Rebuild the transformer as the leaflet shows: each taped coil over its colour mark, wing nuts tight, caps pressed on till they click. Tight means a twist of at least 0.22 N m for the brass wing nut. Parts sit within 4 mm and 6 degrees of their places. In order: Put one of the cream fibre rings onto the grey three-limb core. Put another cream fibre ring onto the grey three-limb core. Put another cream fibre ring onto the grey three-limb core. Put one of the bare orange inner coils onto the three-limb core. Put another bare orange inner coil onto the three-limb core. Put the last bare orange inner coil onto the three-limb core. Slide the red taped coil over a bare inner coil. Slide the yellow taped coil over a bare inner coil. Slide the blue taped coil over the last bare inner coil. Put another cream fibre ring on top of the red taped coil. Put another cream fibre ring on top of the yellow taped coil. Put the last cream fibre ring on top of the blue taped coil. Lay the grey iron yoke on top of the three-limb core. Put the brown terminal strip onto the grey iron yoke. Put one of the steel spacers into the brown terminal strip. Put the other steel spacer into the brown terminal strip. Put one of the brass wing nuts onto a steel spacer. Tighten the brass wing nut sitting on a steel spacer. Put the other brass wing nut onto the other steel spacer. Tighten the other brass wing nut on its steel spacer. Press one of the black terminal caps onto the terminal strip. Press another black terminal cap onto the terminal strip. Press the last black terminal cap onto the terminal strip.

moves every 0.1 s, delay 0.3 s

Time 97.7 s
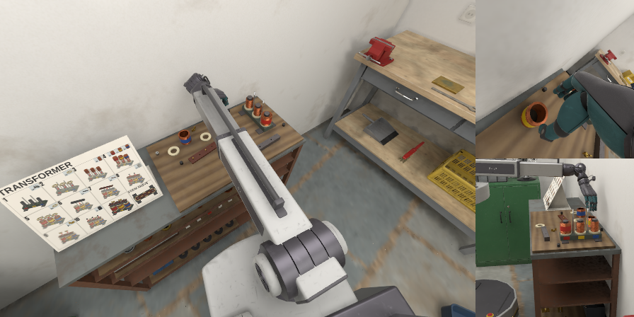C555 R470676452500600500561500579070t515505622i521590623m504590623r488590619l472590604e468624406

hold
R499509501
R497518502
R496523503
R497525503
R498522502
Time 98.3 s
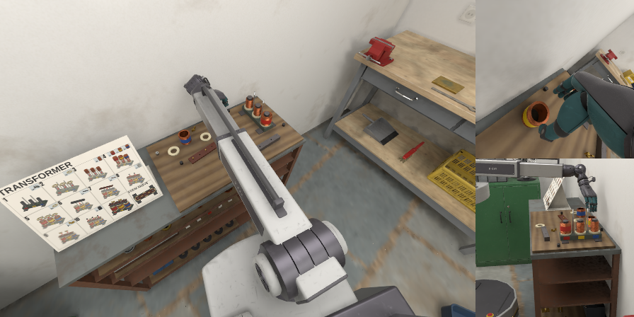C555 R469680453500600500561500579070t515505622i521590623m504590623r488590619l472590604e467628407

R500517500
R500511500
R500508500
R501504501
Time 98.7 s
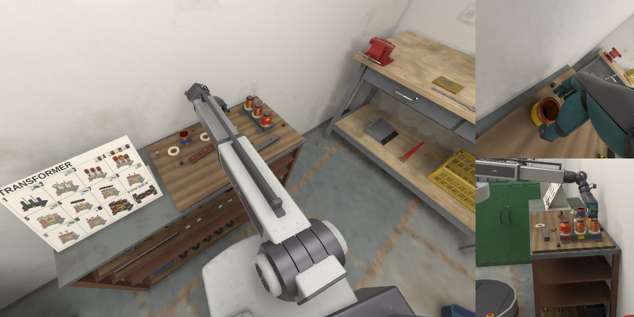C555 R468690453500600500561500579070t515505622i521590623m504590623r488590619l472590604e466636407

hold
hold
hold
R500500500t500504499i500497500m500496500r500497500l500497501
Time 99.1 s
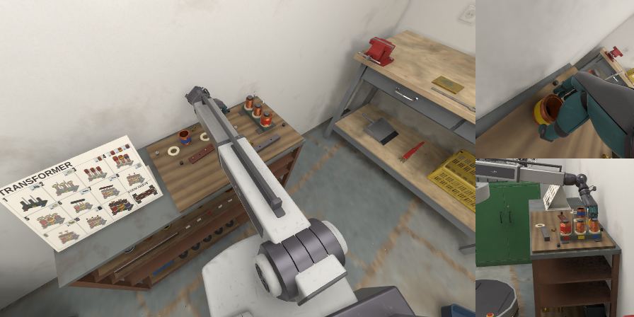C555 R468692453500600500561500579070t515505622i521590623m504590623r488590619l472590604e466638407

Rt500507499i500493500m500493500r500493500l501494502
Rt500510499i500490500m500490500r500490500l501491503
Rt499510500i500493500m500490500r500489500l501491502
Ri500493500m500495500r500495500l500496501
Rt500498501i500498500m500500501r500495500l500496501
Rt500502500i500495500m500498500
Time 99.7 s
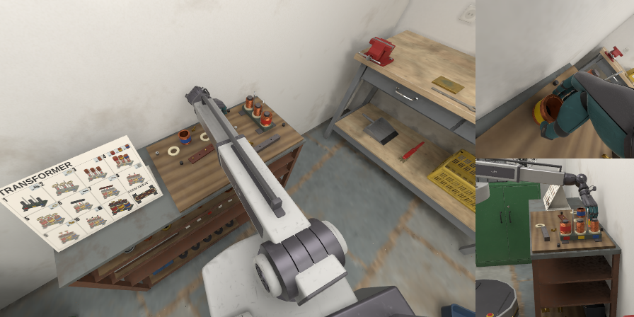C555 R468692453500600500561500579055t516513621i521582623m504582623r488582620l473583606e466638407

Rt501510498i500492500m500496499
Rt501515498i500490500m500494499
Rt501514498
Rt501517497i500486499m500491499r500496500l500496501
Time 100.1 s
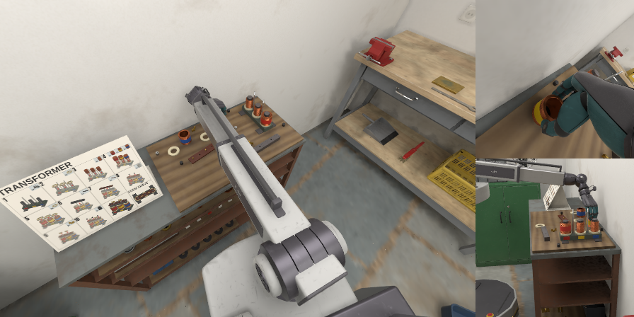C555 R468692453500600500561500579052t515513622i521580623m504581623r488576620l473578607e466638407

Rr500495500l500495501
hold
Rt501518496r500498500
Rr500497499
R501495500
